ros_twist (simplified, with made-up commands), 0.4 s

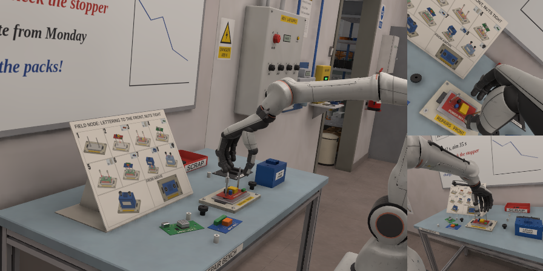R 544 46 110, -6 -1 -100, 100 2 -6, 50, tips 18 31 176, 29 103 178, 6 103 178, -18 103 173, -39 106 155. Base. Camera -67 1358 513, 48 -85 -21, -85 -51 10

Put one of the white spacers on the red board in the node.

twist: {linear: {x: 0.016, y: -0.015, z: 0.066}, angular: {x: 0.00, y: 0.00, z: 0.00}}
gripper: {position: 0.028}
thumb: {thumb_x: 0.008, thumb_y: 0.030, thumb_z: 0.000}
index: {index_x: 0.010, index_y: -0.029, index_z: -0.002}
middle: {middle_x: 0.007, middle_y: -0.031, middle_z: 0.000}
ring: {ring_x: 0.011, ring_y: -0.114, ring_z: -0.197}
little: {little_x: 0.024, little_y: -0.129, little_z: -0.161}
cmd_vel: {linear: {x: 0.000, y: 0.000}, angular: {z: 0.000}}
